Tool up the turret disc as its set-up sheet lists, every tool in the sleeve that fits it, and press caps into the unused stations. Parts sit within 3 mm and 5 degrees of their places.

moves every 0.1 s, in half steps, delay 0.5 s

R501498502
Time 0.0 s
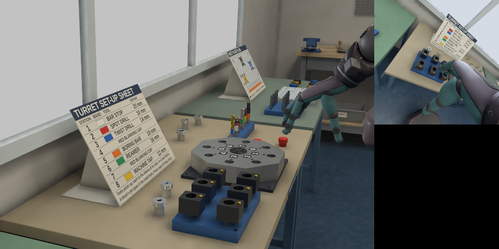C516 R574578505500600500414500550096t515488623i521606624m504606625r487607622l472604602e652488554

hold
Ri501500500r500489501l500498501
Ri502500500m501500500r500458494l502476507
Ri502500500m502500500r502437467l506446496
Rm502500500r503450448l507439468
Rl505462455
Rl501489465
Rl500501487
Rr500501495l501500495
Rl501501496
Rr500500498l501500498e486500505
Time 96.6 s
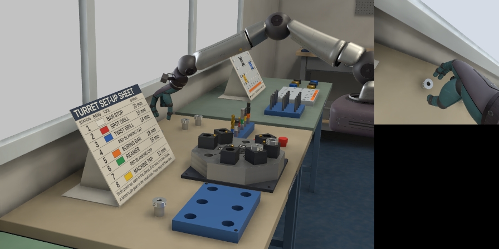C516 R479622700501600500422501563050t515515624i524579625m506580625r490540566l479539559e584533678

hold
hold
hold
hold
hold
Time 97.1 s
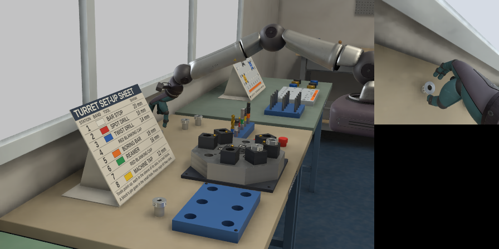C516 R477630703500600500423500564050t515515624i524579625m506580625r490540566l479539559e580541677

R504496499
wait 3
R502498500
hold
R501508502
R503524505
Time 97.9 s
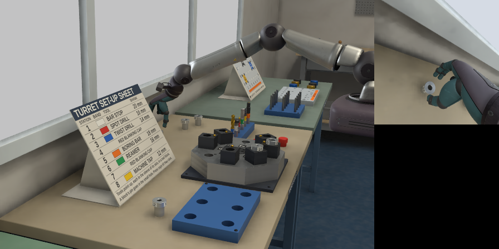C516 R477629703500600500423500564050t515515624i524579625m506580625r490540566l479539559e580541677

R503540505
R503544505
R503538503t500506500i500495500m500496500
R504524501
Ri500495500m500496500
R504504501t500504500i500495500m500496500
Rt500503500i500495500m500496500
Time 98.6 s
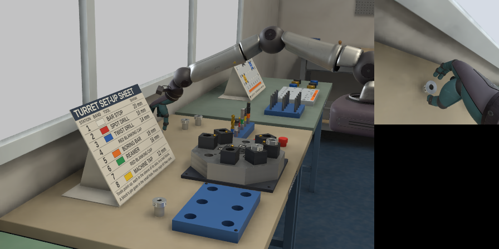C516 R477634703500600500423500564050t515515624i524579625m506580625r490540566l479539559e580543677

R502500500t500503500i500495500m500496500
Rt500504500i500497500m500496500
Rt500499500i500500499m500496501
Rt500504499i499497499m500499500
Rt501515497i499491498m500494498r500500498l500500498
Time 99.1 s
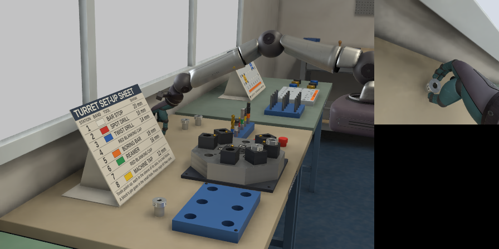C516 R477638703500600500423500564037t515521624i524572625m506574625r490540566l479539559e579547677

R504496499t501521495i499489498m500492497r500500497
R504478499m500492497r500500497l501500497
R505456497t502520495i499489498m500491497r500500497
R511424488t502522494i498488497m499490496r500500497l501501498
R521404472t503524493i498487497m499488496r500500497l500500498
R536400447t503527491i498485496m499487495r500500497l500500498
R553410421t503528491l500500498e532382471
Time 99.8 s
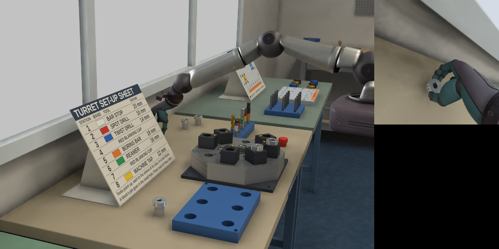C516 R477638703500600500423500564030t515524624i524569625m506570625r490540564l479539557e579547677

R567432397r500501497l500501498e532382454
R576448385l500501498e531388444
R580460378e530400437
R583466376r499501499l500501499e531410436
R583468374e534418432
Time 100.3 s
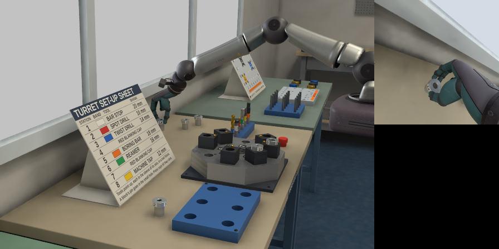C516 R480623698500600500423499564029t515525624i525568626m505570625r490540560l479540554e582535677

R584466373
R583466374r500502499
R583466374
R583466374
R581466374
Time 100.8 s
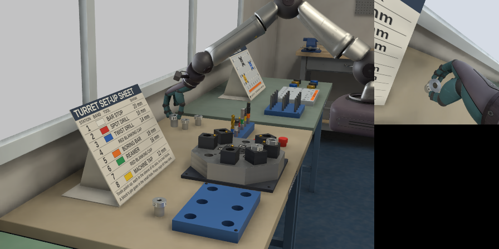C516 R494614675499600500423499564029t515525624i525568626m505569625r490541557l478541552e589512666

R581466374
R581468374
R583468374
R583466374t504528491i497484495e536468447
R583466374e534472447
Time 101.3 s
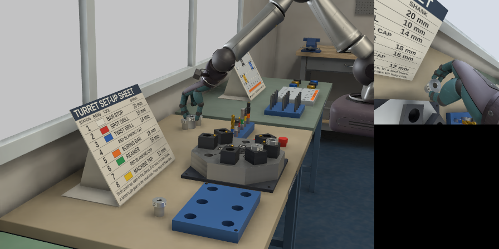C516 R511607650499600500424499564029t515525624i525568626m505569625r490543556l478542551e597498653

R580472378e527480449
R573500390e508494452
R560528410
R542550440
R522554468
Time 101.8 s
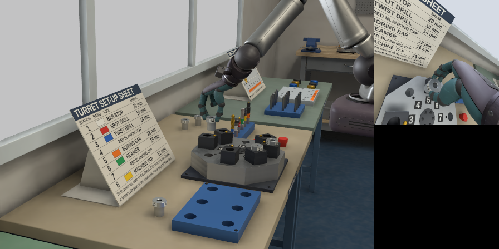C516 R526601624499600500423499564029t515525624i525568626m505569625r490543556l478542551e605489643

R511538488
R505520497498500500500
hold
hold
hold
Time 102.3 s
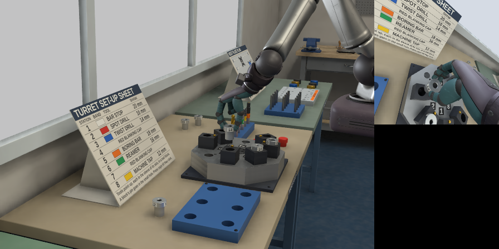C516 R538604605500600500423500564029t515525624i524568626m505569625r490543556l478542551e606488633

hold
R502500499
R502504499500500502500
R502508499
R502510500
R502512500
R502512500
R502512500
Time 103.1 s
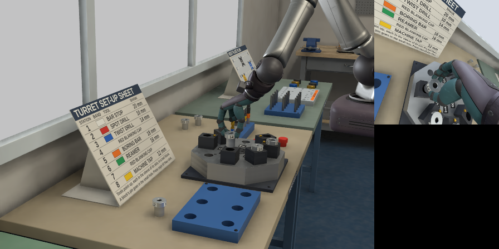C516 R539608604500600500424500564029t515525624i524568626m505569625r490543556l478542551e603491631

R504512501
R504512501
R504512501
R504510501
R504510501
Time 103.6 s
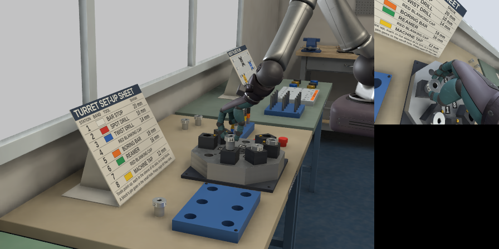C516 R539611604500600500424500564029t515525624i524568626m505569625r490543556l478542551e601492631

R504510501
R504512501
R504512501
R504512501
R504512501
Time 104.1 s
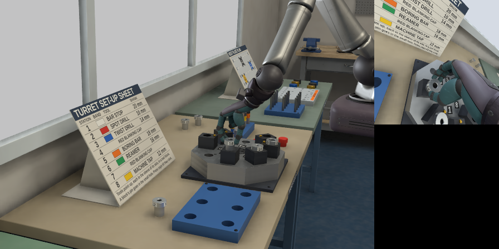C516 R539614604499600500424500564029t515525624i524568626m505569625r490543556l478542551e599493630

R504510501
hold
R504502501
hold
hold
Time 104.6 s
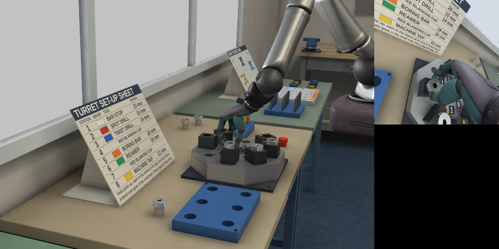C516 R539617604499600500424500564029t515525624i524568626m505569625r490543556l478542551e598495629

R502498500t502514496i498491498m501494498
Rt499500500i500499500m500499500
R502496500t500498500i500502500m500502500
R502494500t500496500i500504500m499504500
R504478501t500491500i500510500m500510500r500499502l500499501
R503460505t500498500i500503500m500503500r500500503l500499504
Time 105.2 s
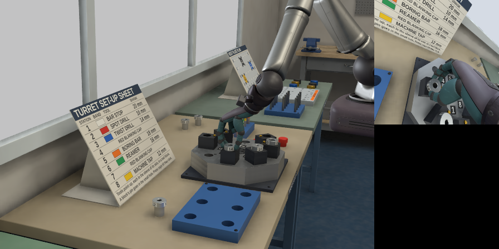C516 R539618604499600500424500564029t515525624i525568626m505569625r490543556l478542551e597496629

R500436523500502500500t500494500i499506500m501505500r500500504l500499503
R497426545t500497500m501501500r500499503
R492440581500506500500m501502500r500497504l501498503
R489466611500508500500r500498504
R485490632500508500500r500498503l501499503
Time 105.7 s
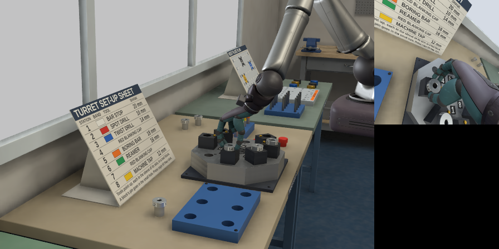C516 R539618604499600500424500564040t515519624i525573626m505575625r490543556l478541552e597495629

R483504640500508500500r500500502
R482510644500508500500r500500502l500500502
R484512645500510500500
R484512645500510500500
R485512643500510500500
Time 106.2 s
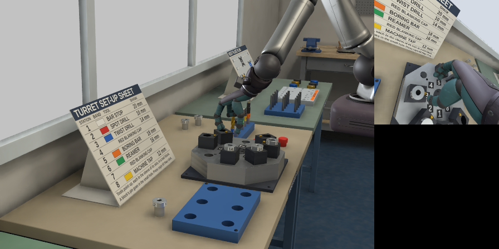C516 R538606614499600500425500566050t515514625i524579626m506579625r490540563l479539557e606488636

R485512643500508500500e496510540
R484512645500508500500t500502500i500499500e494514542
R484512645502508500500t500501500m500499500e493516546
R484512645502510500500
R484512645501510502500
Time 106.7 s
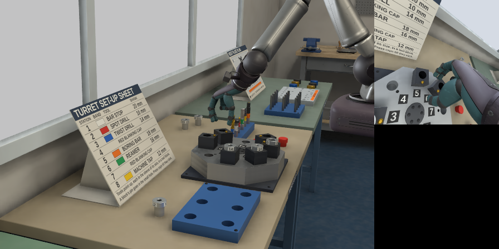C516 R534608643500600499429500571050t515514625i524579626m506579625r490540566l479539559e608488646

R484512645500510502500t500499500i500501500m500501500
R485512643500508502500
R484512645500508500500
R484510645502508500500
R484510645502510500500
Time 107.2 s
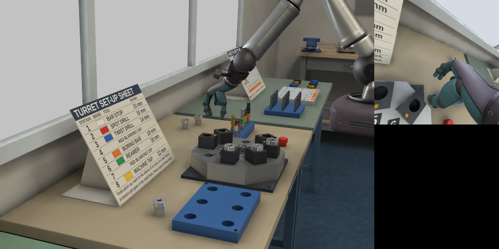C516 R530611671500600500434501575049t515515625i524579626m506579625r490540566l479539559e607491655

R485512643502510500500
R485512643500510500500
R485512643500510500500
R484512645500510502500
R485512643501508502500e502572575
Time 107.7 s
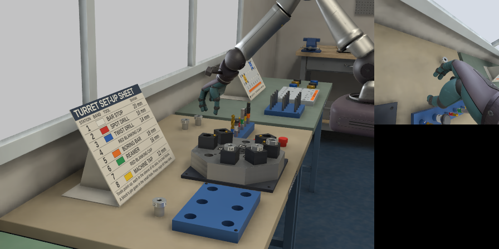C516 R526614700500600499438501579050t515514625i524579626m506579625r490540566l479539559e605497669

R485512643501508502500e500580572
R485512643502508500500e499588568
R483516640502508500500e496600565
R488532623502508500500e490604555
R492548599e485602542
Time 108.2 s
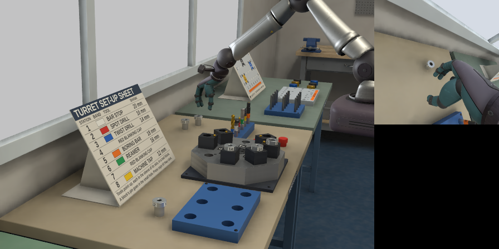C516 R523617729501600499444501583050t515514625i524579626m506579625r490540566l479539559e605508685

R497556563500506502500
R496554532
R500536510
R500520500502500500500
hold
